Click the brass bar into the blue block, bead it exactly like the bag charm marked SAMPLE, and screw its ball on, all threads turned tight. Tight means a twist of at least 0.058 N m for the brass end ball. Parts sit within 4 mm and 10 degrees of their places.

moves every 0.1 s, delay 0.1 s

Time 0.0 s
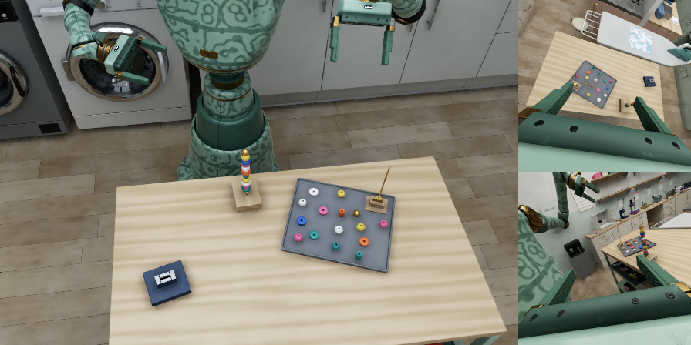C552 R431738525595508471470514406110e355749608 L558694478496573432401486491110e599704548

hold
R500497500e494491499 L500497501
R500490501e486475498 L500490501e501489503
R500481501e483462497 L500481501e502478504
R500475501e485458497 L500474501e502471505
R500473501e488460497 L500472501e502469504
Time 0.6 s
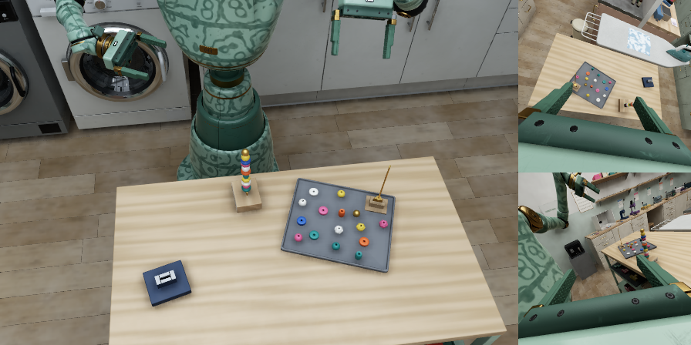C552 R432733525595508471470514406110e351740607 L558688478496573432401486491110e600699549

R500475500e491465498 L500475500e502472504
R500478500e495470498 L500478500e501476504
R499483500e497473500 L500483500e501481503
R500490500e499480500 L500491500e500489502
Re499490500
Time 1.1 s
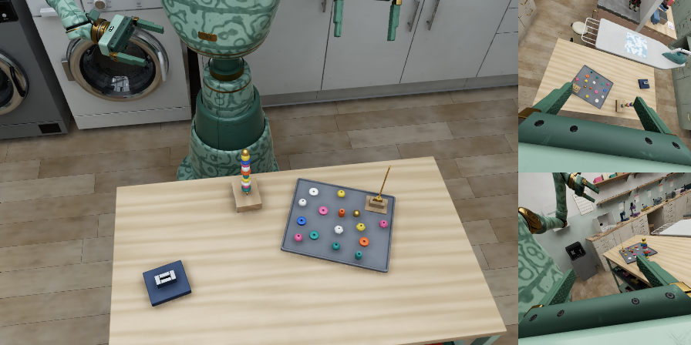C552 R431721525595508471470514406110e346722606 L558677478496573432401486491110e601685551

R500500500
hold
L500498500
hold
B501500500
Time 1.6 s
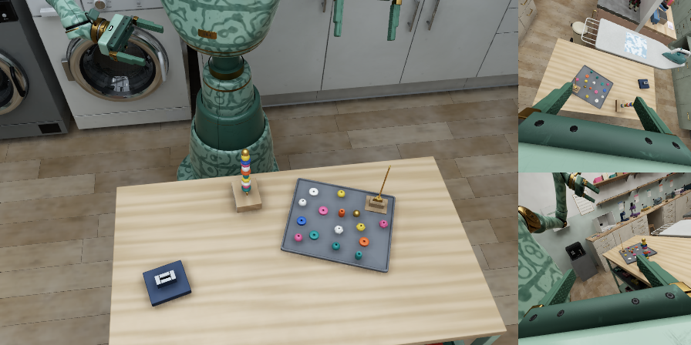C552 R431721525595508471470514406110e346719606 L558677478496573432401486491110e600684551

B504498500
B507496501
B511495501
B515493502
B519491502
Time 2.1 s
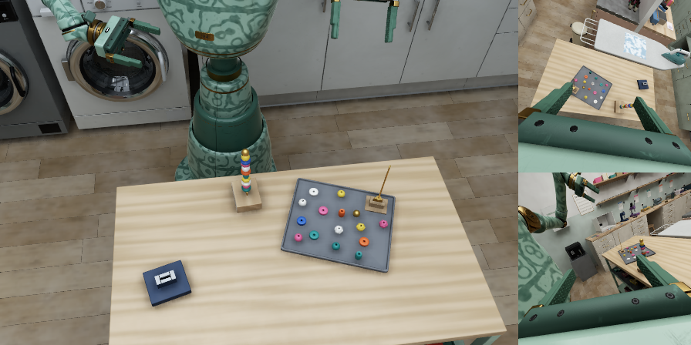C552 R429721522595508471470514406110e344719603 L555677475496573432401486491110e599684549

B521490502
B524489502
B527487503
B530486504
B532485504
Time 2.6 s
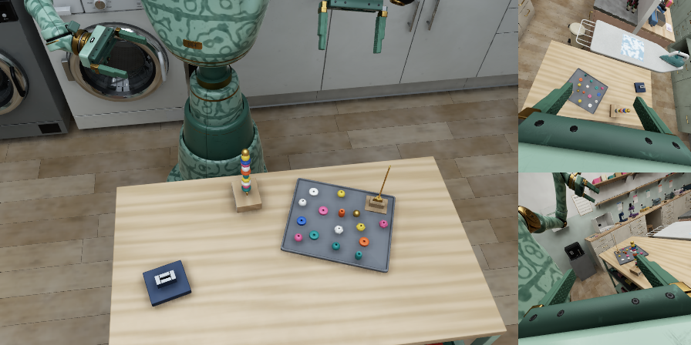C552 R421721511596508472471514405110e336719592 L548677465497573432401486490110e590684540

B533484503
B534484503
B535483504
B535483504
B535484504
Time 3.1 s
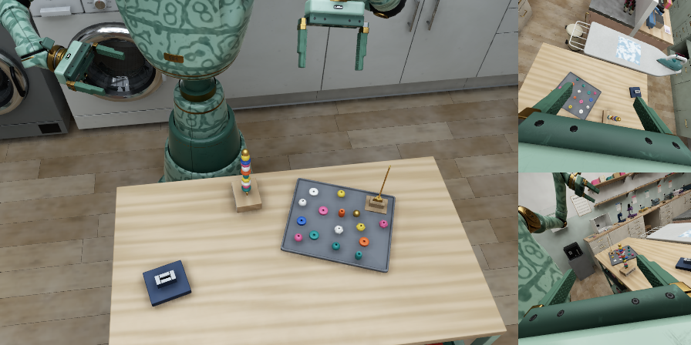C552 R409721496596508473472514405110e323719576 L536677451498573432402486489110e578684527

B535484503
B533484503
B531485503
B530486503
B528487503
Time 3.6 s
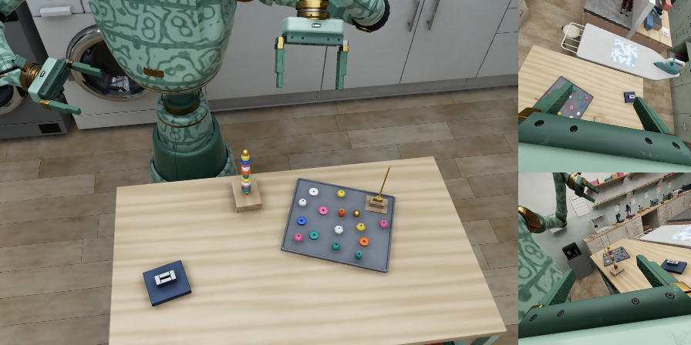C552 R397721480596508474473514405110e310719559 L525677437498573432402486488110e566684514

B525488503
B522489503
B519491502
B516493501
B512494501
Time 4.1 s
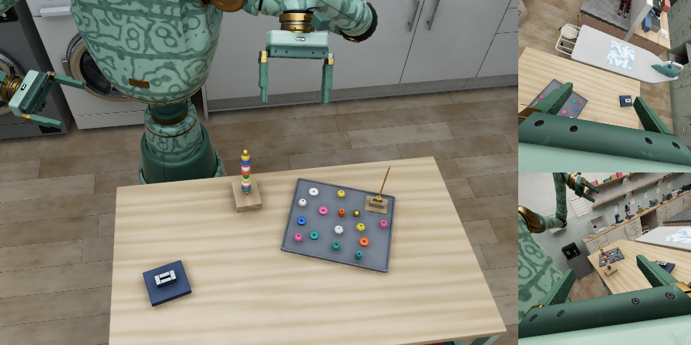C552 R390721469597508475474514404110e302719547 L518677428499573432402486487110e558684504

B508496501
B504498501
hold
hold
hold
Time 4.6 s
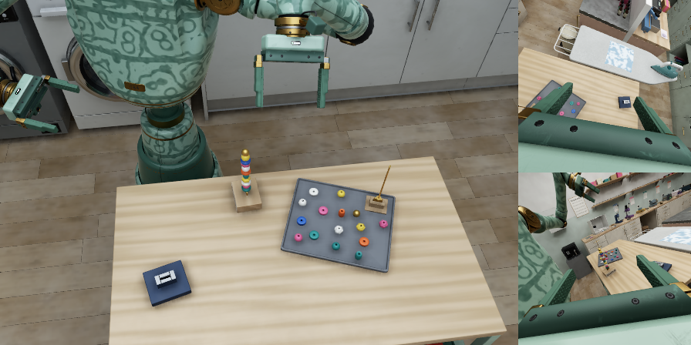C552 R388721467597508476475514404110e299719543 L516677426499573432402486486110e556684501

hold
hold
L500500500
L501502500501499501500
L501504499502497501500
L501507497503496501500e499498497
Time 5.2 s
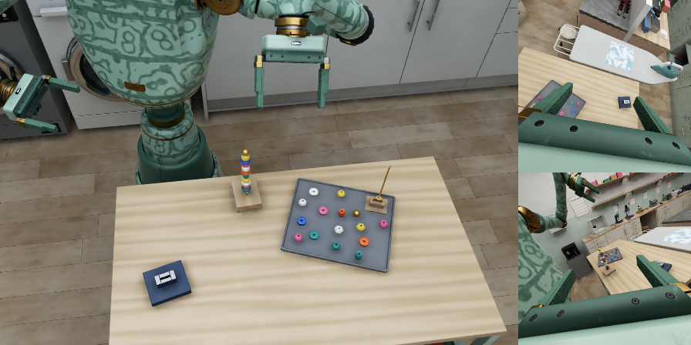C552 R388721467597508476475514404110e299719543 L516677425499574432402486486110e556684501

L501510496504495502500e499501496
L501512496504493503500e498500495
L502514495505492502500e499498496
L504516495506490502500e499496496
L505519495506489503500e498499495
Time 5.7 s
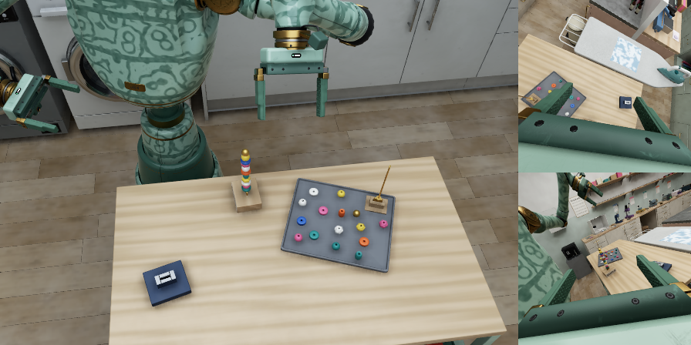C552 R388721467597508475475514404110e299719543 L517683423504578438405484474110e555683499

L506521495506487503500e498498495
L507522496507486502500e498498494
L510523497507484501500e499496496
L511524498507483500500e500495497
L514524499506482499500e499495496
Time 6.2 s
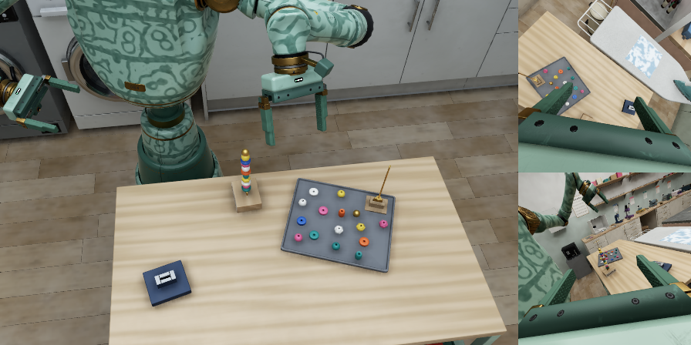C552 R388721467597508476475514404110e299719543 L521694421514586450415485450110e554682497

L516525501506481499500e500496498
L519526503506479498500e500496498
L521526504505479497500e500495498
L522525506504479496500e501497500
L524524509504479495500e500497498
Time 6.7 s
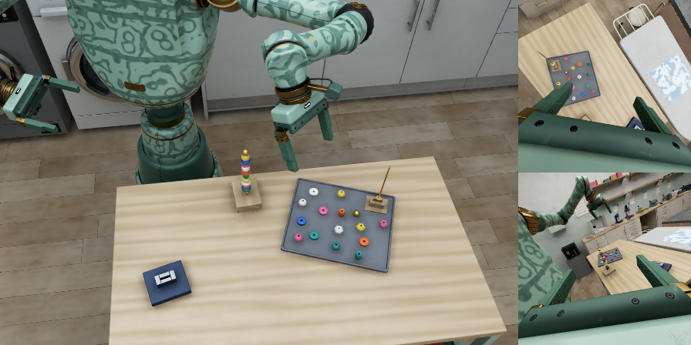C552 R388721467597508475475514404110e299719543 L530708421532589468438494422110e554679495

L526523510503479494500e501498500
L527522511502479493500e501498501
L527521514502479492500e501498500
L527519515501480492500e501498501
L527518516500481492500e502499502
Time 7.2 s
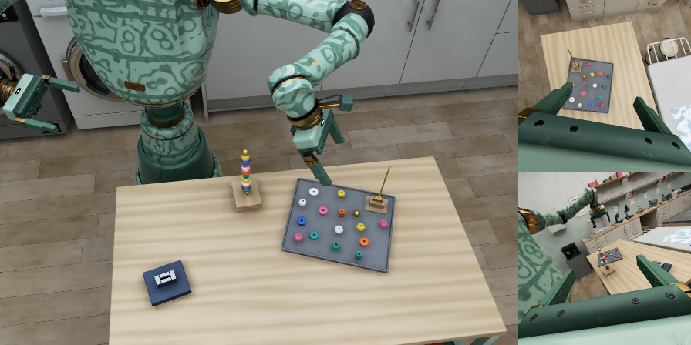C552 R388721467597508475475514404110e299719543 L544720427550586488473503404110e554678495

L526516516500483492500e502499502
L524514516500484492500e502500502
Re499500500 L522512516500485492500e501499502
L520511516499487492500
L518509514499489493500
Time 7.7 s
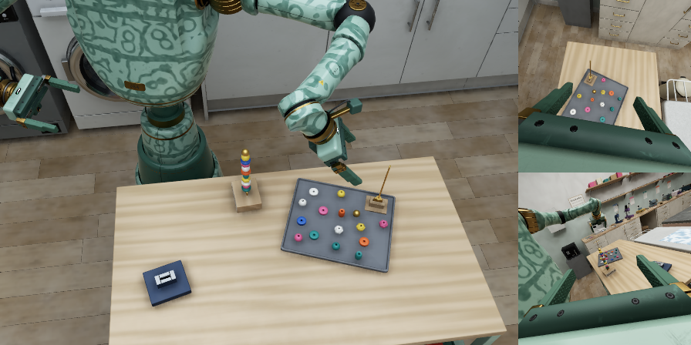C552 R388721467597508475475514404110e299719543 L557729436563577506504504400110e554677497

L516508514500490494500
L514506512500492494500
L511505510500494495500
L508504507499495497500
L505502505499496498500
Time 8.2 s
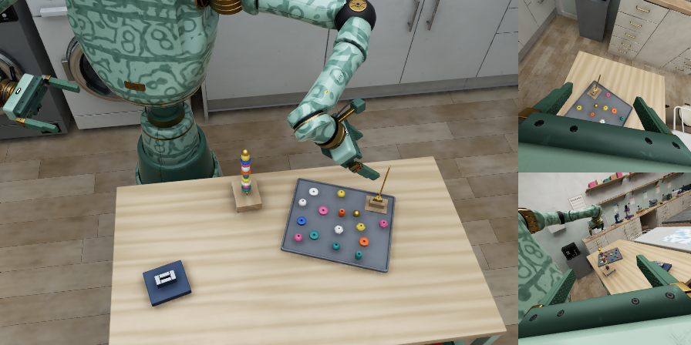C552 R388721467597508476475514404110e299719543 L565733442570570516521501402110e555678498

L503501503
hold
hold
L499509500501500500489
L499520500501500499467
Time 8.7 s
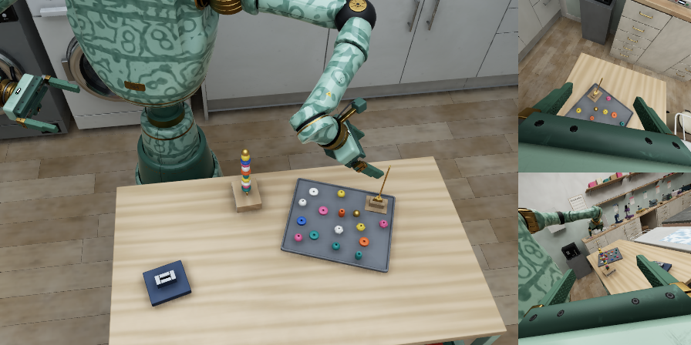C552 R388721467597508476475514404110e299719543 L567733444571568518525500403110e555678499

L500533500501500499500
L500541500502500500474
L500549500502500500500
L499551501502500499482
L499546501502500499500
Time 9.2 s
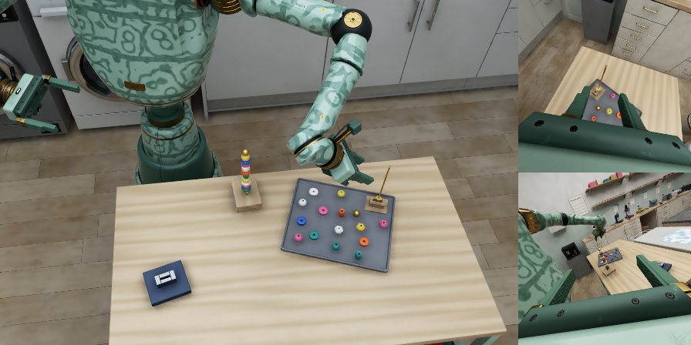C552 R388721467597508475475514404110e299719543 L567752444571567520525503403051e552683493

L499538500502500500493
L499527500
L499517501
L500508501
hold
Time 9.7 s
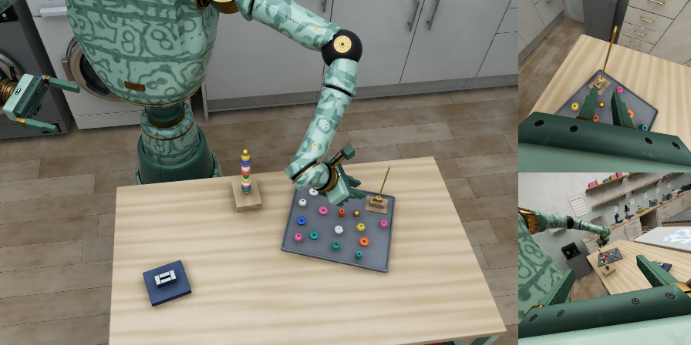C552 R388721467597508476475514404110e299719543 L567770444572566522525506403026e548691487

hold
hold
hold
L506504503
L512509506500500500497
L519514509
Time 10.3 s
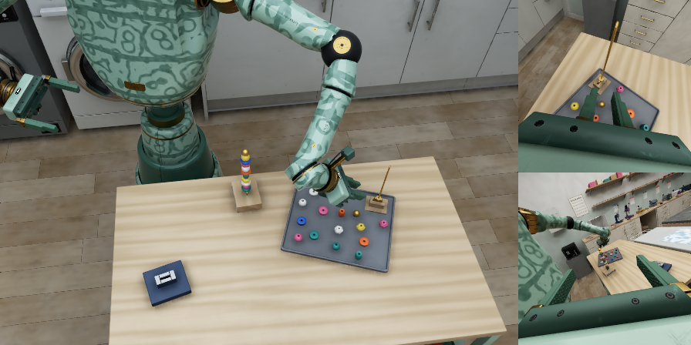C552 R388721467597508476475514404110e299719543 L568771444572566522525505403026e548691487

L523516510
L525518511
L524519511
L522519509
L519517507
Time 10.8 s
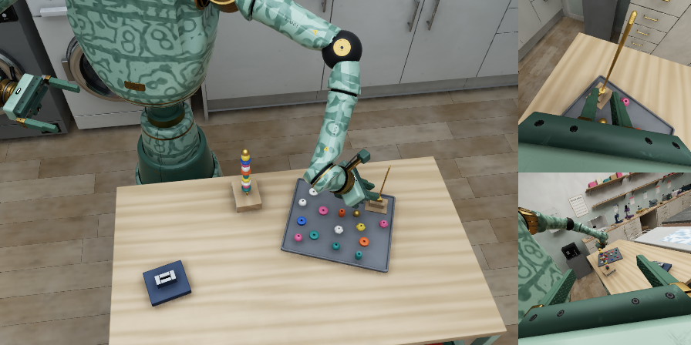C552 R388721467597508476475514404110e299719543 L579780450572566522525506403023e549693489

L514512504
L509508503499500500500
L504504502
hold
hold
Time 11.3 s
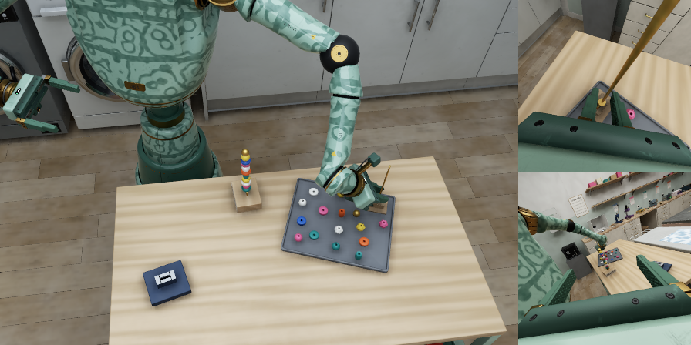C552 R388721467597508476475514404110e299719543 L586786452572566522525505403023e548696489

L500499500500500500477
hold
hold
hold
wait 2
L500492500
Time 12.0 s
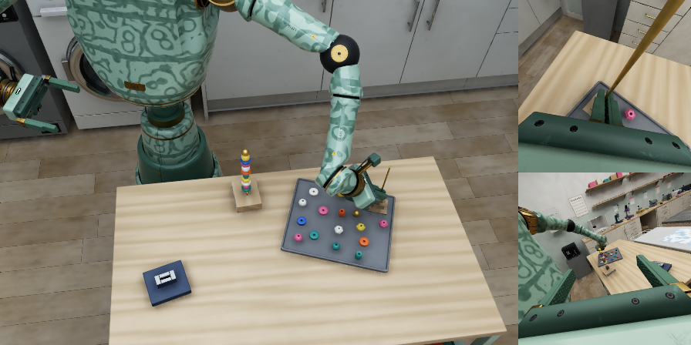C552 R388721467597508476475514404110e299719543 L586786452572566522525505403003e548696489

L499483499
L498476498
L497474498500501500500
L494476496500503500500
L490481493500506500500
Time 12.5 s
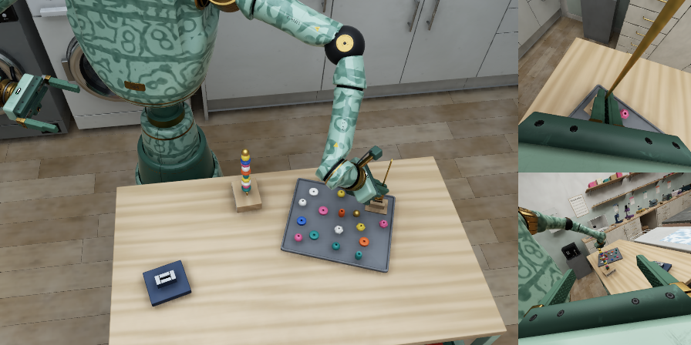C552 R388721467597508476475514404110e299719543 L585777451572566521524505403003e551691492

L484486488500511500500
L479489484500515500500
L474492482500517500500
L472493481500519500500
L471493480500519500500
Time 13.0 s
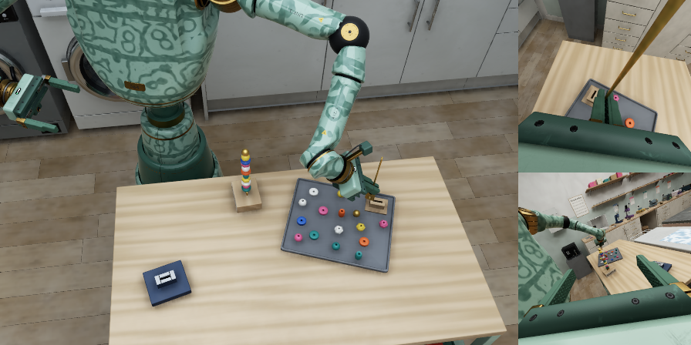C552 R388721467597508476475514404110e299719543 L576770444574567506503505400003e552687494

L471493480500519500500
L470493480500519500500
L469493480500519501500
L469493481500519501500
L469493481500519501500
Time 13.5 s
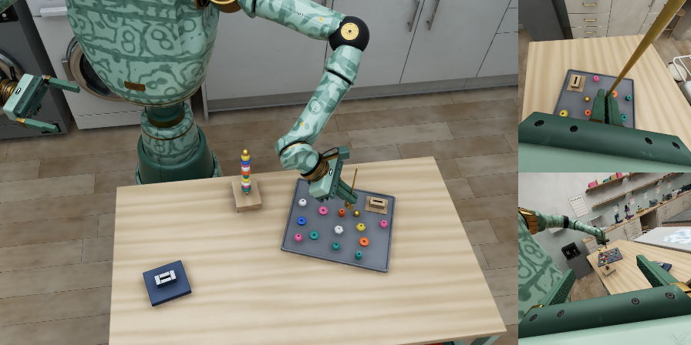C552 R388721467597508476475514404110e299719543 L560766433571567480468505405003e552687494

L469494481499518500500
L469495481499518500500e498499495
L468495482500519501500
L467495483500519501500
L467497485500519501500
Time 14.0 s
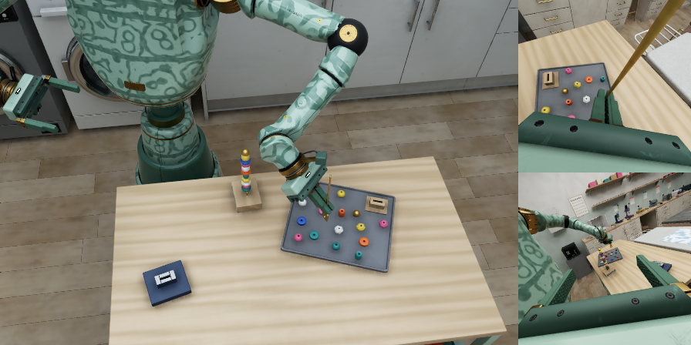C552 R388721467597508476475514404110e299719543 L543764423560568457438505421003e551687492

L467498486500519501500
L466498486500519501500
L466499487499519501500
L466499488499519501500
L465501489500519500500
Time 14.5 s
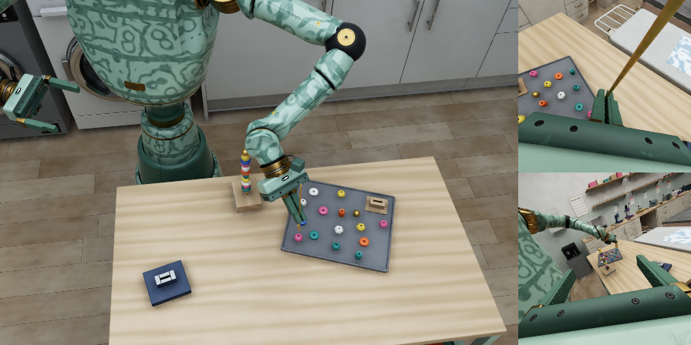C552 R388721467597508476475514404110e299719543 L525763415541569440415504447003e550688489

L464501490500519500500
L464502491499519501500
L464503492499519501500
L463504493500519501500
L463505494500519501500e494502491
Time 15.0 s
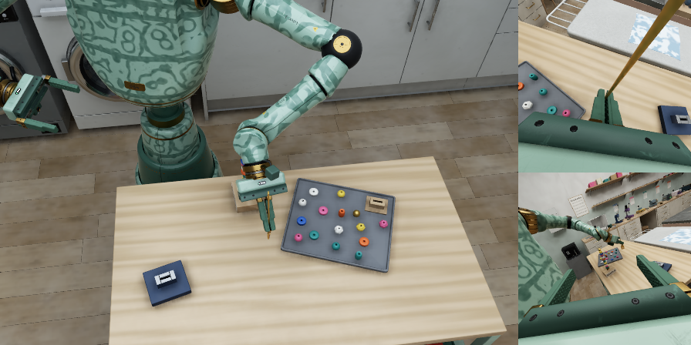C552 R388721467597508476475514404110e299719543 L506764410517568429402503479003e548691486

L463505495500519501500
L464506496500518501500
L463507497500519501500
L463506496500519501500
L463505496500519501500
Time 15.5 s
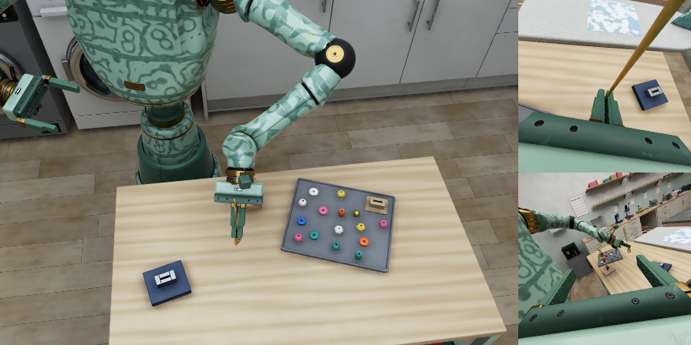C552 R388721467597508476475514404110e299719543 L486767407491569428401502514003e544693481

L463505497500519501500
L463506498500518501500
L463506498500518501500
L464505497500518501500
L469505498500516501500
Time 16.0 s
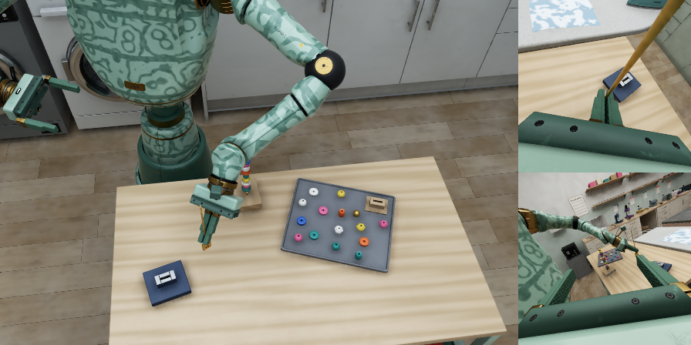C552 R388721467597508475475514404110e299719543 L466771406467568435411501546003e538696474

L474503499500513500500
L481502500500510500500
L488501500500506500500
L494501500500503501500
L499500500
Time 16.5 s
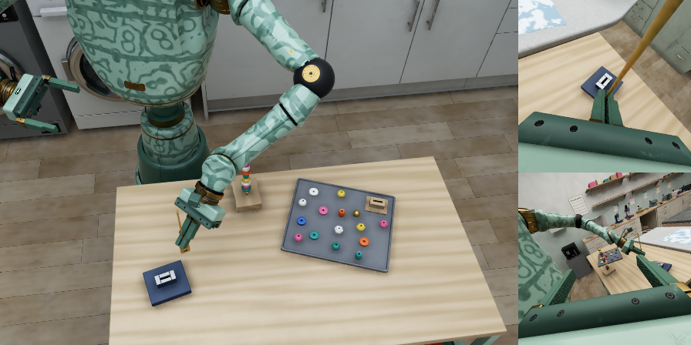C552 R388721467597508476475514404110e299719543 L454773405453568444424500564003e531696468

hold
hold
hold
L495501494500500499500
L489503487
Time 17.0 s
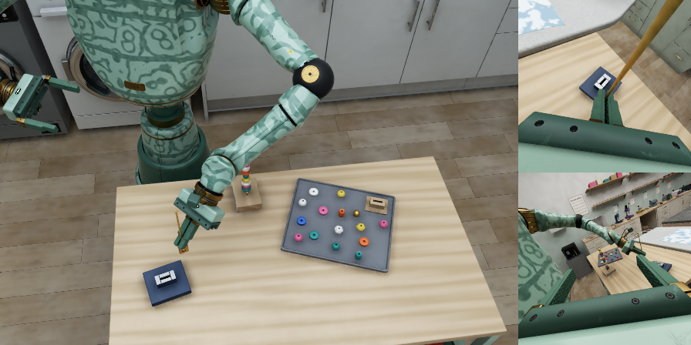C552 R388721467597508476475514404110e299719543 L454773405452568444424500565003e531696468

L485504483
L484504481
L483503481501500500500
L484504482501500499500
L487504485
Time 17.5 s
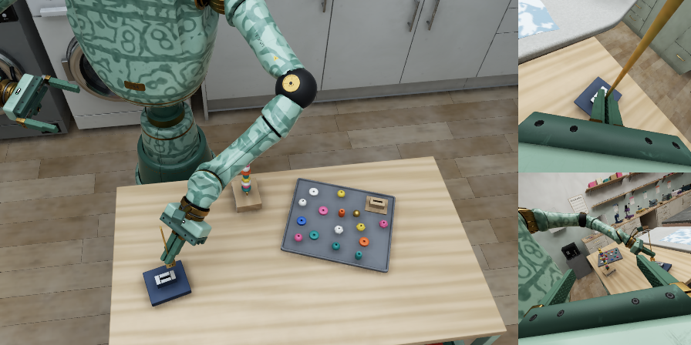C552 R388721467597508476475514404110e299719543 L446775395453569445424500565003e521697461

L492505489
L496506495
L499508499
L500508500
L500507501
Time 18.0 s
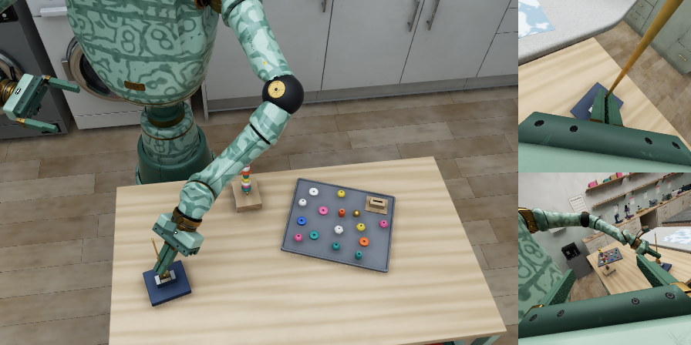C552 R388721467597508476475514404110e299719543 L443779391453570445424501565003e514698457

L500507501
L500508502
hold
hold
hold
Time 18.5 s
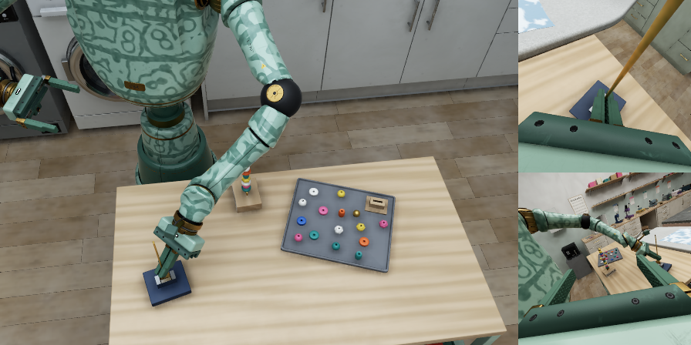C552 R388721467597508476475514404110e299719543 L443782391453569445424501565003e513701458

L499502501
L499504501
L500505501
L500504501
L499504501
L500505502
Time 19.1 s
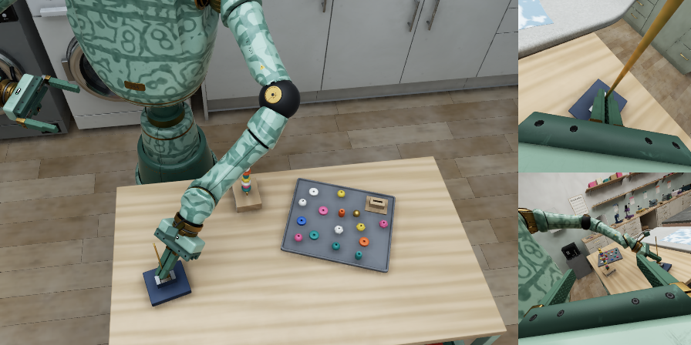C552 R388721467597508476475514404110e299719543 L443784391453569445424501565003e512702458

L500507501
L500509501
L500511501
L499512501
L499512502
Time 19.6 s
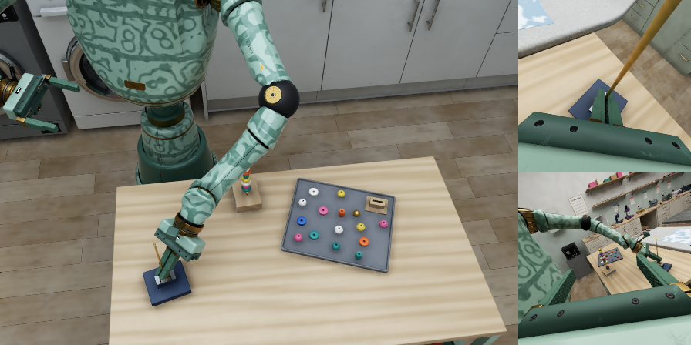C552 R388721467597508476475514404110e299719543 L443785391453569444424501565003e512703459

hold
hold
hold
L500507502
L499504502
L499502502
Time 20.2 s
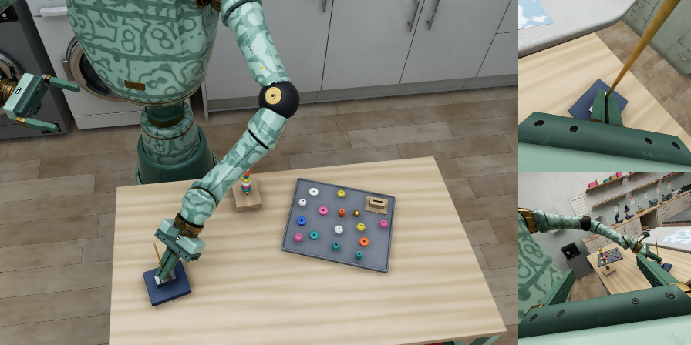C552 R388721467597508476475514404110e299719543 L443785391453568444424501565003e512704459

L499500502
L499498502
L499497502
hold
hold
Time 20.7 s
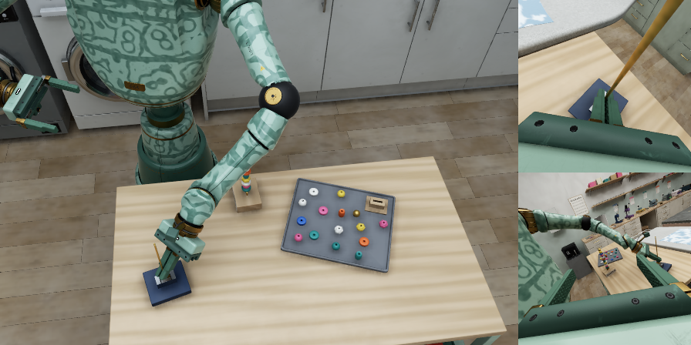C552 R388721466597508476475514404110e299719543 L443785391453569445424501565003e512703458

hold
L499498501
L499499501500501500537
hold
L500500501
hold
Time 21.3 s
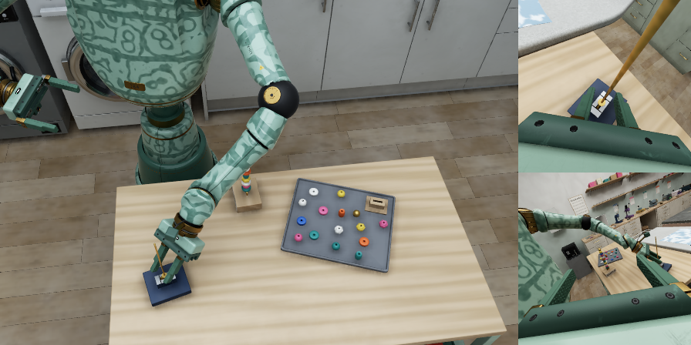C552 R388721467597508476475514404110e299719543 L442785391453569446425500566040e512702458

L502500502
L507498507
L514497514
L524495519500498500500
L533494520500496500500
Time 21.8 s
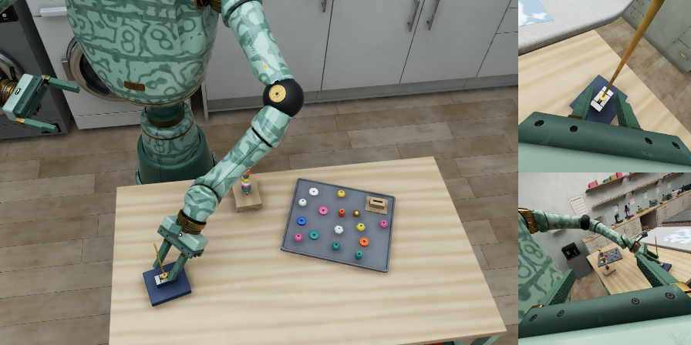C552 R388721467597508476475514404110e299719543 L445784394453570446425500566040e516702460

L544495514500492500500
L551496506500489500500
L556497502501487500500
L556497501501486500497
L556497503501486500500
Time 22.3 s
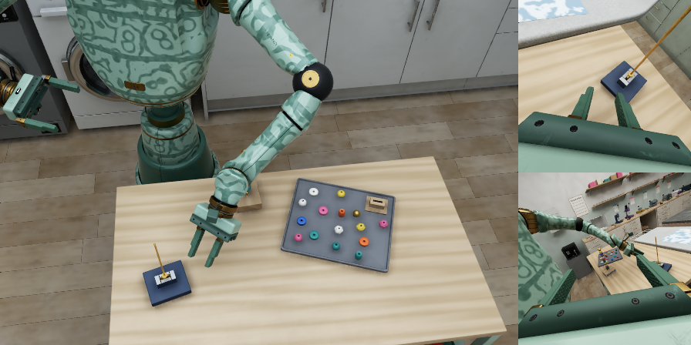C552 R388721467597508476475514404110e299719543 L468782400462570439415500553040e533700472

L556498505500486500500
L556500509500486500500
L555502513500485500500
L553503517500485500500
L551505520501486500500
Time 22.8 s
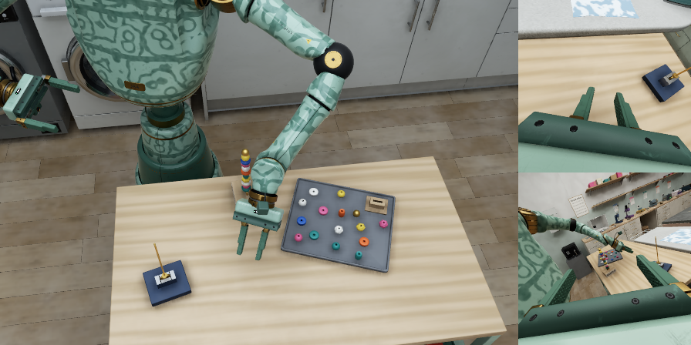C552 R388721467597508476475514404110e299719543 L498781404479571432404500529037e545697484

L550507523501486499500
L548508526500486499497
L547508527500487500500
L544508527500487500500
L539508524500488500500
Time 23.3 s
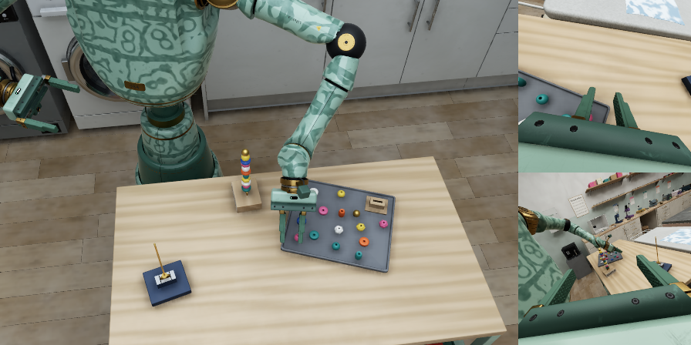C552 R388721467597508476475514404110e299719543 L524785416497571430400500504034e552692495

L531507519500491500500
L523505514501494500500
L515503510501496500500
L507501505500497500500
hold
